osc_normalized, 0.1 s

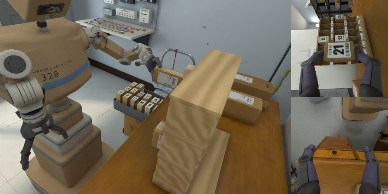R 349 -279 406, 0 0 -100, 0 100 0, 126, tips 0 -74 146, 0 74 147. L 501 230 531, 71 -71 -1, 0 1 -100, 65, tips 0 41 146, 0 -41 146. Base. Camera 786 -456 915, -36 73 -58, 86 50 8

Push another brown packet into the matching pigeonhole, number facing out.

[0.000, 0.000, 0.000, 0.000, 0.000, 0.000, -1.00, 0.000, 0.000, 0.000, 0.000, 0.000, 0.000, 0.000, 0.000, 0.000, 0.000, 0.000, 0.000, 0.19, 0.000, 0.000, 0.000, 0.000, 0.000, 0.000, 0.000, 0.000, 0.000]
